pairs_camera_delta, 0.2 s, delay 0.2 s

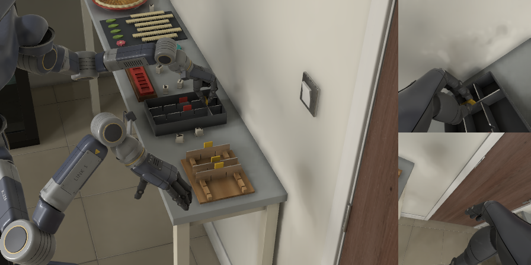R -88 154 1588, -2 79 62, 99 8 -7, 96, tips 15 -12 123, 21 106 124, 4 106 125, -13 107 122, -28 104 102. L 24 -114 2226, 8 78 62, -94 26 -20, 0, tips 15 -39 124, 23 -53 126, 6 -54 125, -9 -40 59, -20 -36 57. Base. Camera 1350, 1 -79 -62

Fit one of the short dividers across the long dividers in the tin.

R: position x=+0 y=+0 z=+0 rotation rx=+0.0 ry=+0.0 rz=+0.0 | L: position x=+0 y=+1 z=+1 rotation rx=+0.0 ry=-0.1 rz=+0.2 grip=+8 thumb thumb_x=+0 thumb_y=+5 thumb_z=+0 index index_x=+0 index_y=-4 index_z=+0 middle middle_x=+0 middle_y=-4 middle_z=+0 ring ring_x=+0 ring_y=+0 ring_z=+0 little little_x=+0 little_y=-1 little_z=-1 | base forward=+0 left=+0 turn_left=+0.0
